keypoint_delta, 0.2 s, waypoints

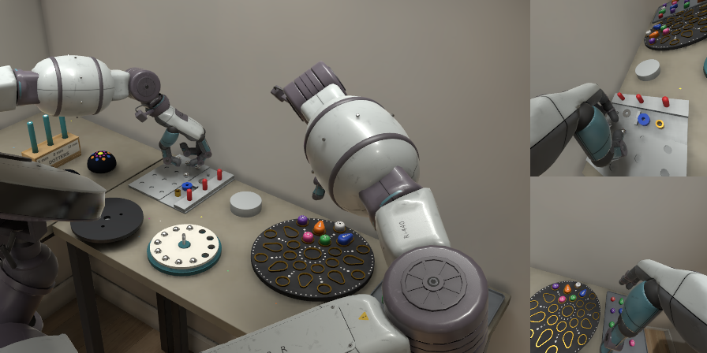R 173 683 1059, 0 100 0, 80 0 60, 119, tips 21 -14 152, 30 130 154, 6 130 155. L -195 919 1480, -7 100 -2, -98 -7 -16, 9, tips 24 -37 133, 26 -79 135, 9 -54 93. Camera 962, 1 54 84, 100 -2 0

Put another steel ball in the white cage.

R500500500500500500500500500 L499512505497500502506500503t500500500i500500500m500500500
